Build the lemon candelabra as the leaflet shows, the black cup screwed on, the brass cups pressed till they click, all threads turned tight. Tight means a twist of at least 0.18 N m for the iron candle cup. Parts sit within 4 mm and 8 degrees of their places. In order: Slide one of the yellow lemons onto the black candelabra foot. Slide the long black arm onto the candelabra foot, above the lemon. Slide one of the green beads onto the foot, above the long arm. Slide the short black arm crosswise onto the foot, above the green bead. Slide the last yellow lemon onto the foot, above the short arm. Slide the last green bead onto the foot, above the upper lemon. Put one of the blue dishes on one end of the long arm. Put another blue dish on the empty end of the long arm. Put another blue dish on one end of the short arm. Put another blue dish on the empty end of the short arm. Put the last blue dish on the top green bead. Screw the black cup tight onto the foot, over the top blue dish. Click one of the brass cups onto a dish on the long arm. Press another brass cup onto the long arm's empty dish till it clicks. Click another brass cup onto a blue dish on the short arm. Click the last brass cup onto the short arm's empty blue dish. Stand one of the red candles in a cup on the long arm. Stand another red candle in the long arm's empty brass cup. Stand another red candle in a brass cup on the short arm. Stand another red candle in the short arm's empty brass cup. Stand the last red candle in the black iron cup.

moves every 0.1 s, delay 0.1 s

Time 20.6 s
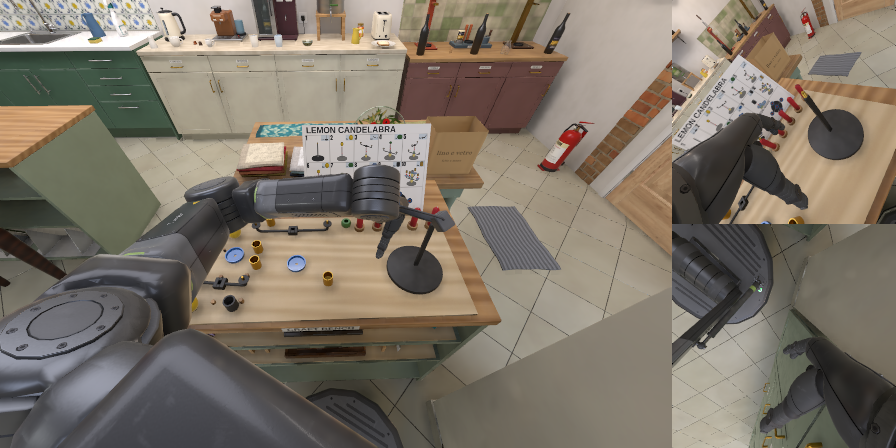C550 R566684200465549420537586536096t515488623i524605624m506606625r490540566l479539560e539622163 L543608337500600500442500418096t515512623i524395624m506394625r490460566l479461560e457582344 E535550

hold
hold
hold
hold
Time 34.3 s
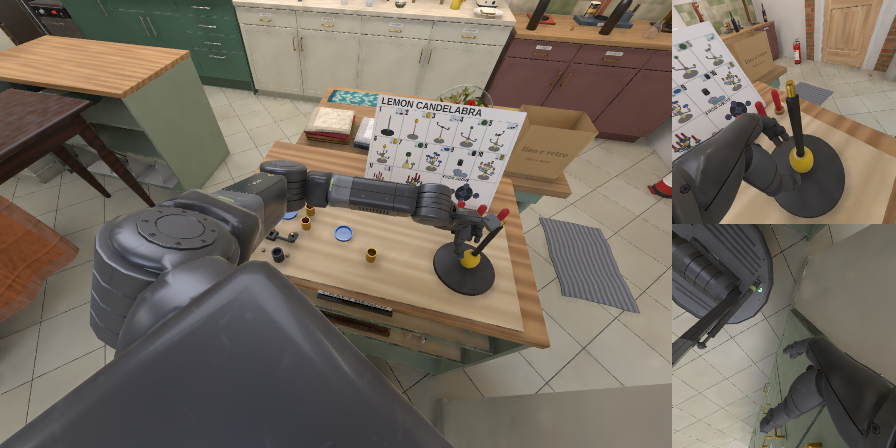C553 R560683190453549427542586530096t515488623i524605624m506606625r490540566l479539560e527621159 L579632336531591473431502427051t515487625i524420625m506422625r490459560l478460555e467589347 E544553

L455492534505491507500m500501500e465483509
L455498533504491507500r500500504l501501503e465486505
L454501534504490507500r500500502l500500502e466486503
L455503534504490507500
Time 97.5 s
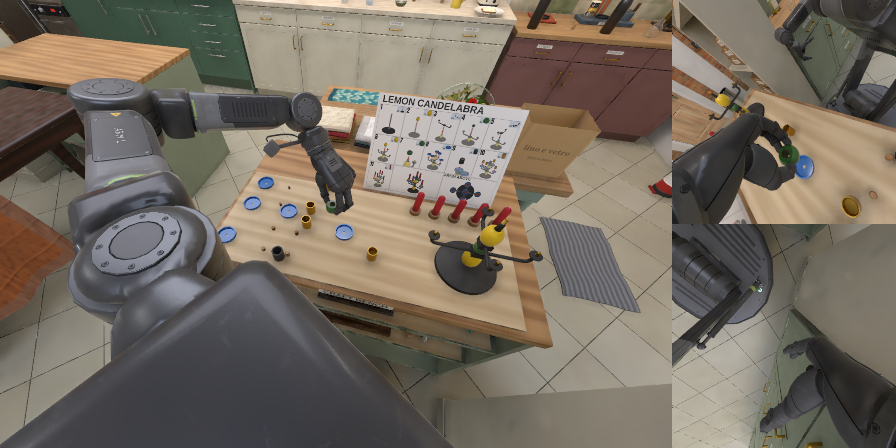C553 R561681190453549427542586530096t515488623i524605624m506606625r490540566l479539560e528621158 L500618355499600501429499570023t515472624i524432625m506434624r490457556l478458551e418553344 E544553

L557483487
L557483487
L558483487
L558483487
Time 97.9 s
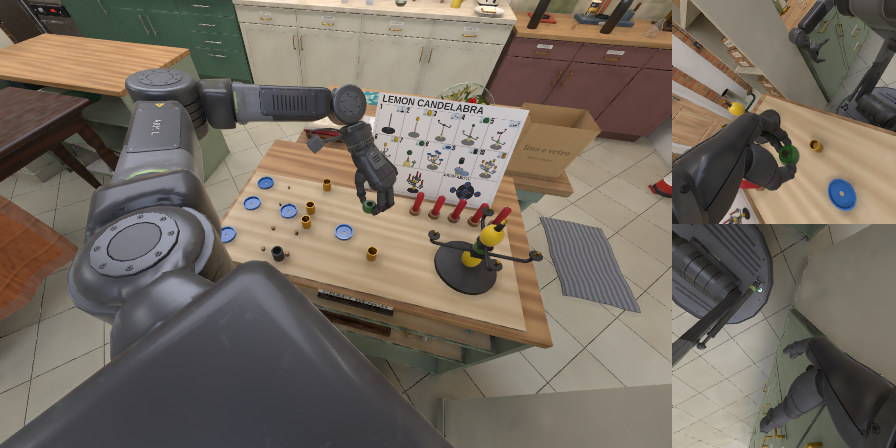C553 R560681190453549427542586530096t515488623i524605624m506606625r490540566l479539560e528621158 L525611348499600500429499570023t515472624i524432625m506434624r490457556l478458551e439553353 E544553

L558483487e549494511
L557483487e550491508
L558483487e554490505
L557484487
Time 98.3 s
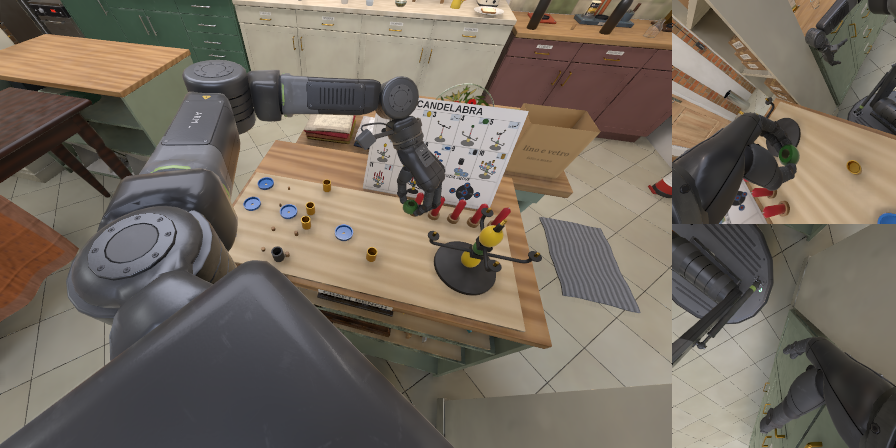C553 R560682190453549427542586530096t515488623i524605624m506606625r490540566l479539560e527622158 L548605343499600500429499570023t515472624i524432625m506434624r490457556l478458551e460551357 E544553

L557483486
L557483487
L557483487e555492490
L554484488t501482495e552491486
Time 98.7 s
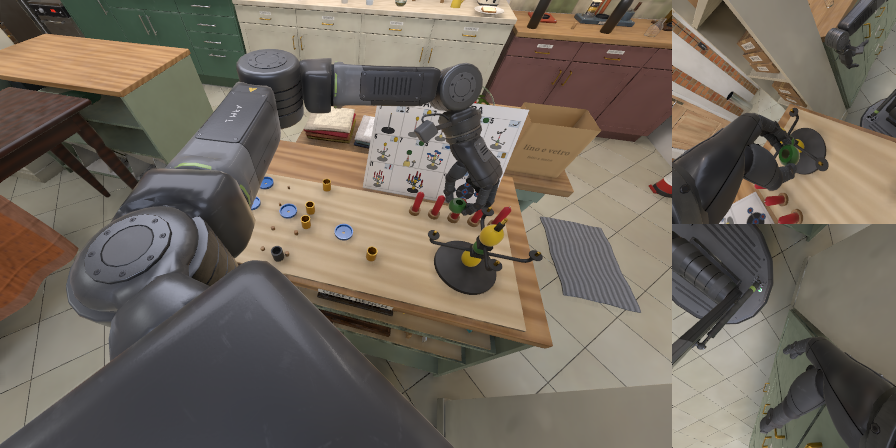C553 R560681190453549427542586530096t515488623i524605624m506606625r490540566l479539560e527621158 L567598339499600500429499570023t515472624i524432625m506434624r490457556l478458551e476548356 E544553

L548486488500500499500e547493485
L539489491e538496485
L526491494
L515496497
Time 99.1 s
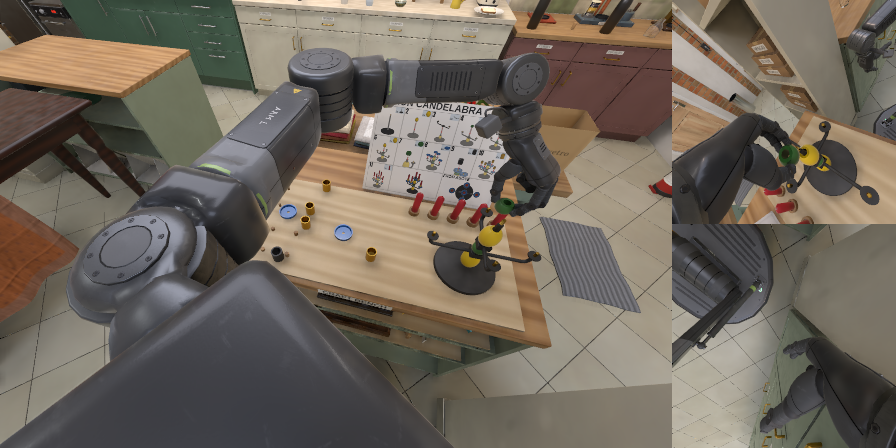C553 R560682190453549427542586530096t515488623i524605624m506606625r490540566l479539560e527621158 L588593334499600500429500570024t514472624i524432625m506434624r490457556l478458551e497546349 E544553

L506499499
hold
L500501501
hold
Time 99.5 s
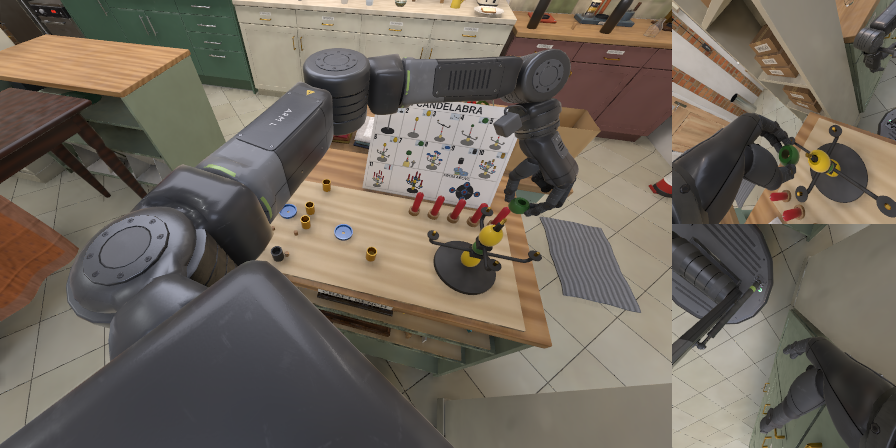C553 R560681190453549427542586530096t515488623i524605624m506606625r490540566l479539560e527621158 L591593333500600500429500570024t514472624i524432625m506434624r490457556l478458551e499546348 E544553

hold
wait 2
L499499500
L498499500
hold
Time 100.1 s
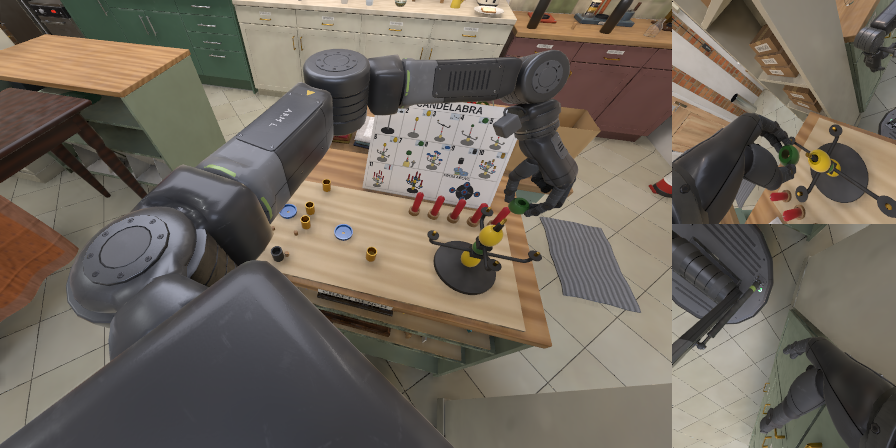C553 R560681190453549427542586530096t515488623i524605624m506606625r490540566l479539560e527621158 L591593333500600500429500570024t514472624i524432625m506434624r490457556l478458551e499546348 E544553

hold
hold
L494501497t503481494i498511497m501507498
L489503493
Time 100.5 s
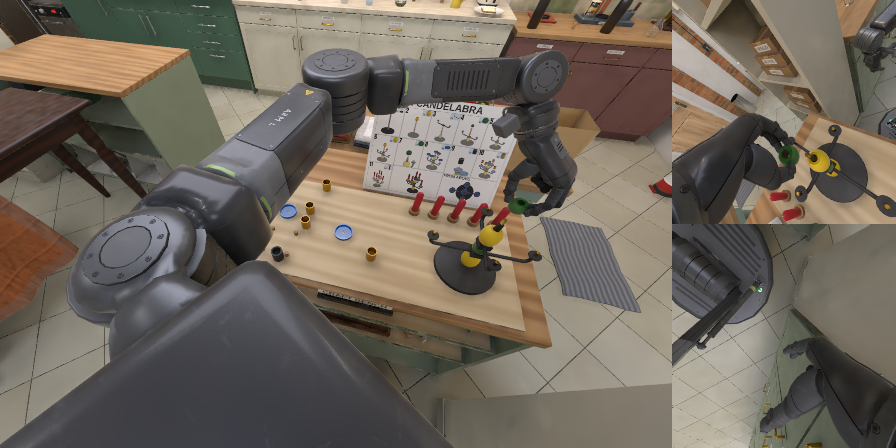C553 R560681190453549427542586530096t515488623i524605624m506606625r490540566l479539560e527621158 L590593333500600500429500570024t514472624i524432625m506434624r490457556l478458551e498546348 E544553

L488505492
L491505493
L495506496
L498508498
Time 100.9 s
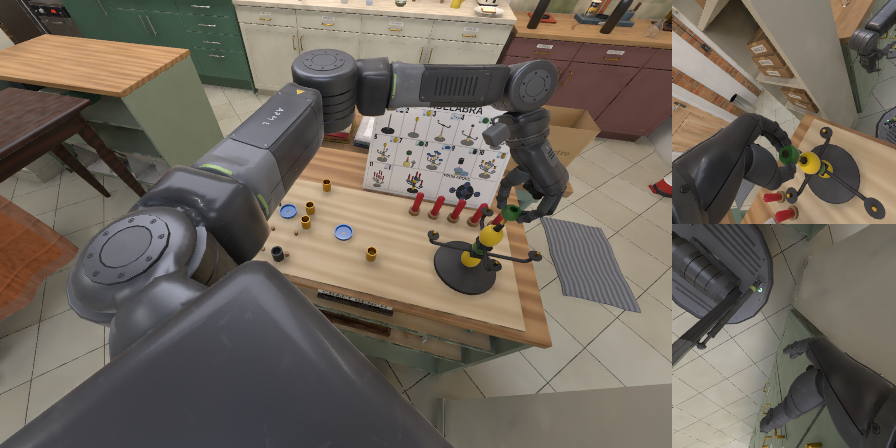C553 R560681190453549427542586530096t515488623i524605624m506606625r490540566l479539560e527621158 L586595330500600500429500570024t515472624i524432625m507434625r490457556l478458551e495547350 E544553

L500510500
L500511501
L500512501
L500512500e500504500
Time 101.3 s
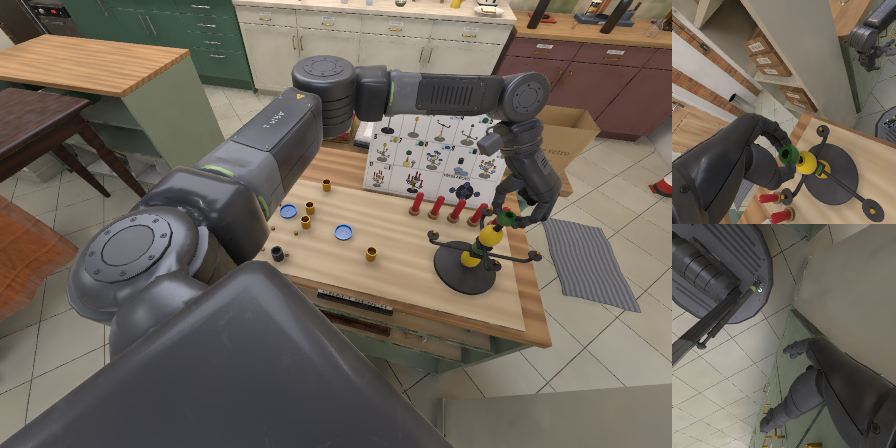C553 R560681190453549427542586530096t515488623i524605624m506606625r490540566l479539560e527621158 L586600330500600500429500570024t515472624i524432625m507434625r490457556l478458551e494550350 E544553

L500508500e500501500
hold
hold
hold
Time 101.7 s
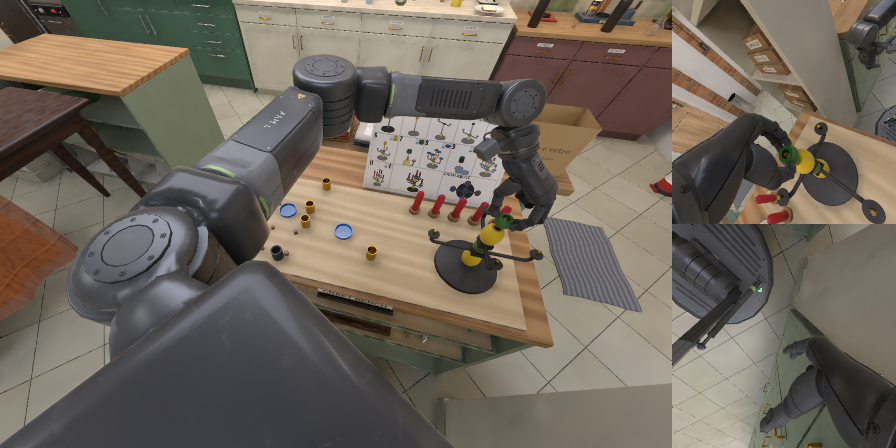C553 R560680190453549427542586530096t515488623i524605624m506606625r490540566l479539560e527621158 L586601330500600500429500570024t515472624i524432625m507434625r490457556l478458551e494549350 E544553

hold
L499504500
L499508500
L499509500
L499507500t502486496i499508498m500506498
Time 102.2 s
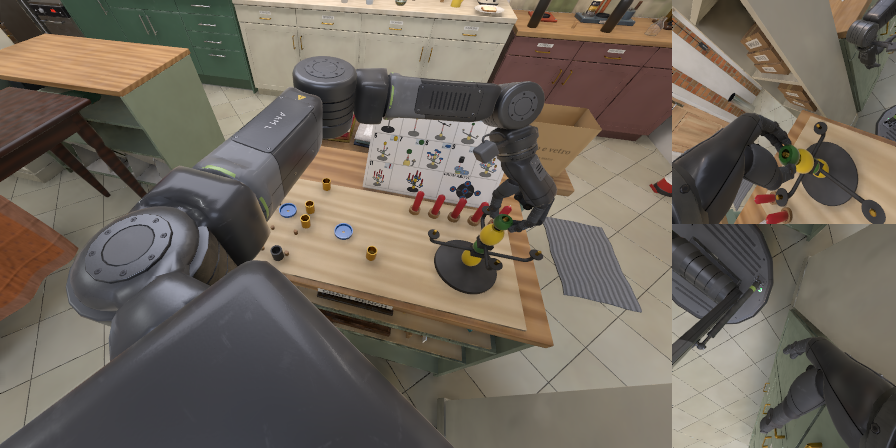C553 R560680190453549427542586530096t515488623i524605624m506606625r490540566l479539560e527621158 L586603330500600500429500570024t515472624i524432625m507434625r490457556l478458551e494550350 E544553

L499505500t501495499i500503499m500502499
Lt500501500i500499500m500499500
L500499500t500501500i500499500m500499500
L500495500t500502500i499498500m500498500
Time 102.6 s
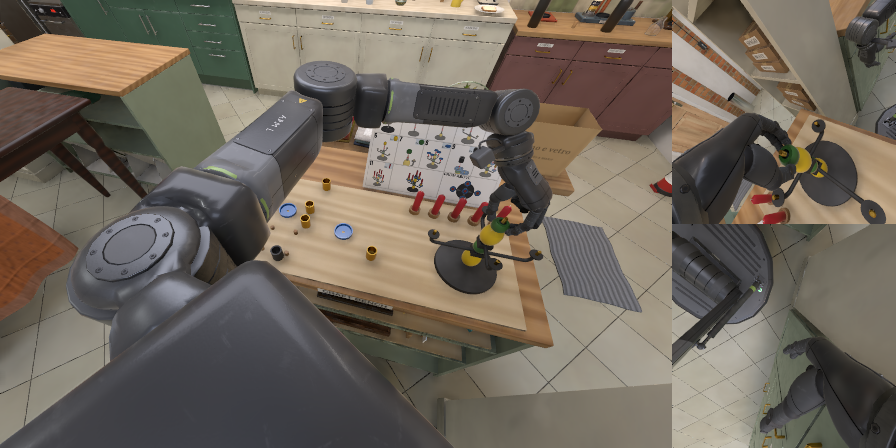C553 R560680190453549427542586530096t515488623i524605624m506606625r490540566l479539560e527621158 L586605330500600500429500570026t514473624i524431625m506433625r490457556l478458551e494551350 E544553

L499487500t500502500i500498500m500498500
L498479500t501506500i500495500m500494500r500501501l500501501
L491468502500501500500t501509500i500492500m500492500r500501502
Re500500500 L481463503500502500500t501503500i500499500m500498500r500502506l501502505e482480506
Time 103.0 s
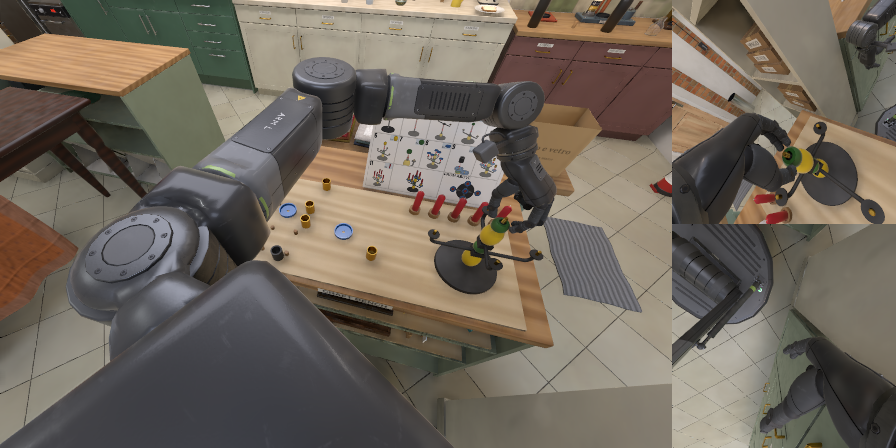C553 R560680190453549427542586530096t515488623i524605624m506606625r490540566l479539560e527621158 L586601330500600500429500570032t514476624i524428625m507430625r490457556l478458551e494549350 E544553

L464473506500503500500t500506500i500496500m500495500r500501504l501501503e467486511
Re500500500 L451490508500505500500t500509500i500493500m500491500r500503504l501501506e456495513
L444505510499507500500t500515500i500487500m500486500r500502503l500501504e452503512
L443515510499508501500m500489500r500501503l500501504
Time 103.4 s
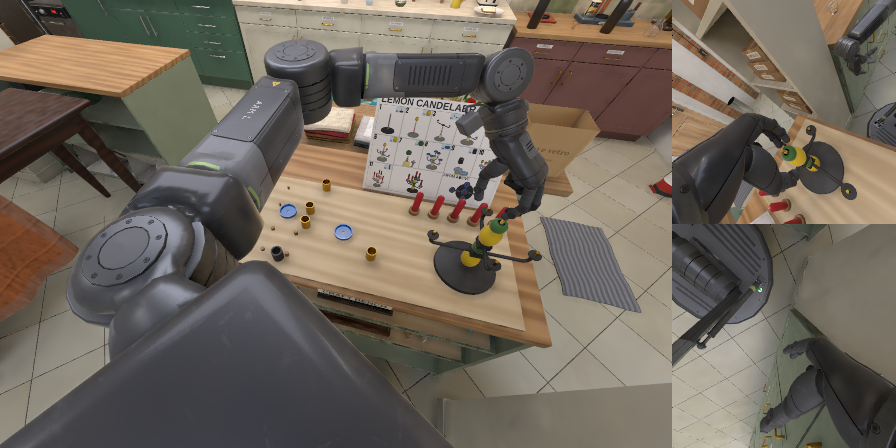C553 R560681190453549427542586530096t515488623i524605624m506606625r490540566l479539560e527622158 L571591332501600501433500574051t515486624i524420626m507420625r490460562l479460556e477545355 E544553

L445517509500508501500t500507500r500500502l500500502
L446520508500508501500
L446520508500508500500r500499501
L445520508499508501500r500499501
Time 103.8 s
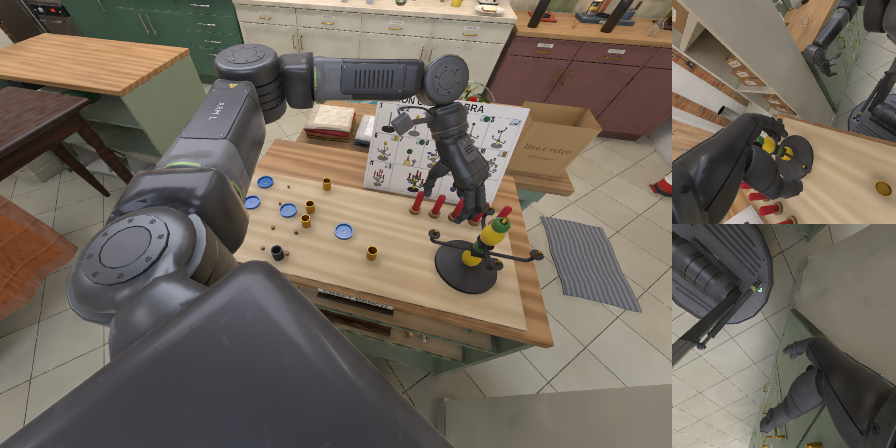C553 R560680190453549427542586530096t515488623i524605624m506606625r490540566l479539560e527621158 L549598336500600500441500581069t515495624i524412625m507411625r490461564l478461559e458549357 E544553

L445520509500508501500r500499501e455507495
Re500500500 L446519509500508501500r500500501e456505492
L447519508500508500500r500500501e458504490
L447518508500508500500
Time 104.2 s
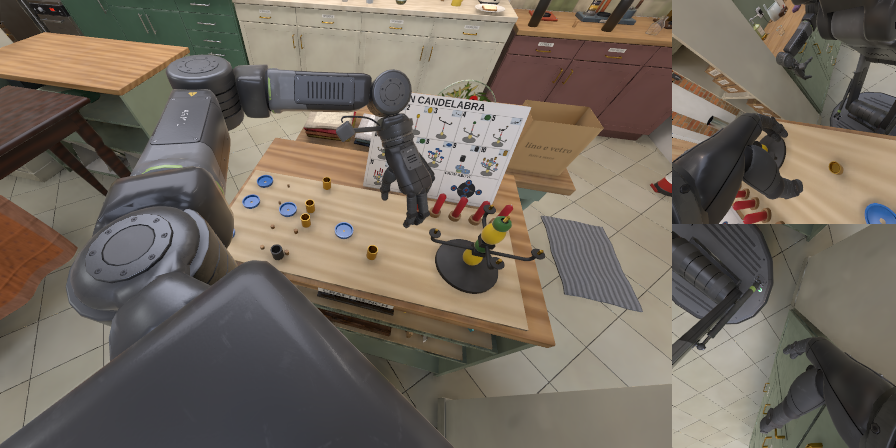C553 R560679190453549427542586530096t515488623i524605624m506606625r490540566l479539560e527621158 L527605339500600500450500587069t515495624i524412625m507411625r490460566l478461559e440551354 E544553

L446521508499508501500
L446519509499508501500
L447519509500508501500
L447519509500509501500
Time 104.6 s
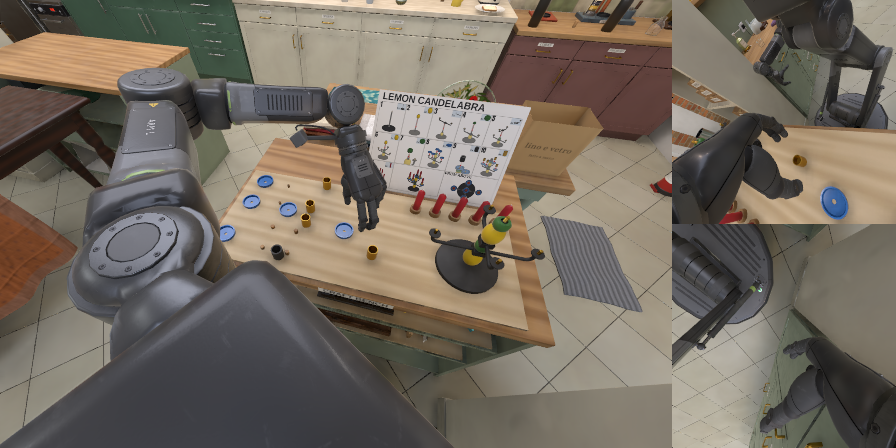C553 R560679190453549427542586530096t515488623i524605624m506606625r490540566l479539560e527621158 L508612342501600500459500591069t515495624i524412625m507411625r490460566l478461559e428553349 E544553

L447519508500509501500
L447519508500508501500
L447519509500508501500
L447519509500508501500
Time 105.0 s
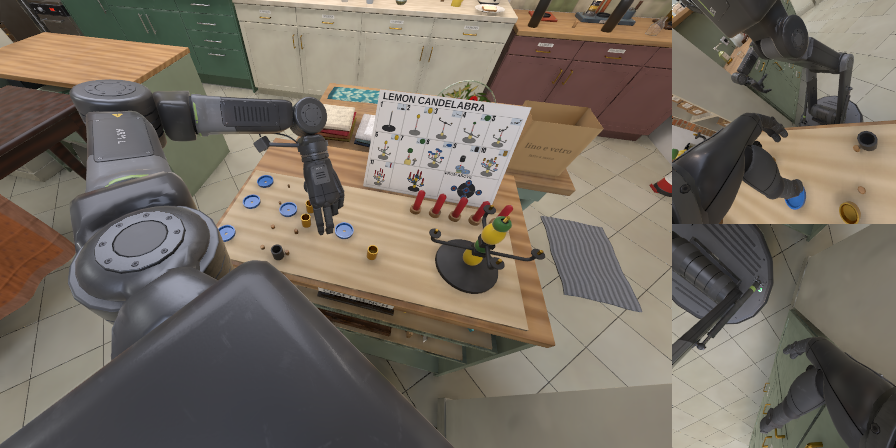C553 R560679190453549427542586530096t515488623i524605624m506606625r490540566l479539560e528621158 L486620345500600500470500595069t515495624i524412625m507411625r490460566l478461559e415553342 E544553

L447519509500508501500
L447519508500508500500
L447518509500508500500
L446518509500508501500
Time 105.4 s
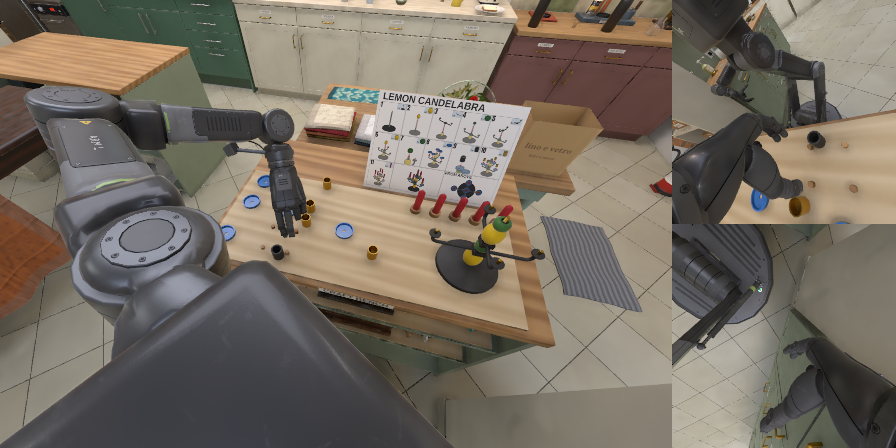C553 R561679190453549427542586530096t515488623i524605624m506606625r490540566l479539560e528621158 L462628349501600500482500598069t515495624i524412625m507411625r490460566l478461559e404551332 E544553

L446517509500508501500
L446517508501508501500
L446516508500507501500
L447515508500506501500
